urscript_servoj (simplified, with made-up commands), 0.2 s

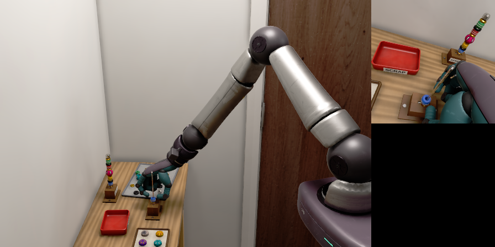R joints 70 55 19 96 76 13 -94, 459 -386 44, 16 23 -96, 83 -56 0, 13, tips 17 27 107, 17 67 108, 6 44 74, -10 40 65, -22 39 59. Torso joints 769. Base. Camera 654 788 829, -23 -88 -41, -97 26 -2
servoj([1.2185, 0.9532, 0.3389, 1.6670, 1.3229, 0.2351, -1.6486])
rq_move(220)
set_thumb([0.017, 0.027, 0.107])
set_index([0.017, 0.067, 0.108])
set_middle([0.006, 0.044, 0.074])
set_ring([-0.010, 0.040, 0.065])
set_little([-0.022, 0.039, 0.059])
set_torso([0.769])
set_base([0.000, 0.000, 0.0000])

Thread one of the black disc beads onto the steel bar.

servoj([1.0954, 0.9420, 0.2064, 1.5920, 1.2771, 0.1814, -1.4693])
rq_move(222)
set_middle([0.006, 0.044, 0.075])
